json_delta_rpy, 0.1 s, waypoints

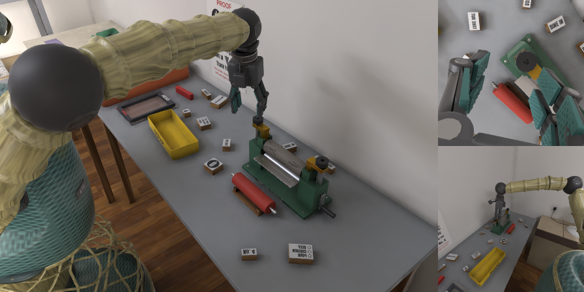R 692 146 221, 5 10 -99, 93 -36 1, 62. Camera 692 -680 722, -9 79 -61, 100 6 -6

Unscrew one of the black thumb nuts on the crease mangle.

{"arm": {"position": {"x": 7.0, "y": 7.7, "z": 3.8}, "rotation": {"roll": -5.0, "pitch": 3.5, "yaw": 2.9}}}
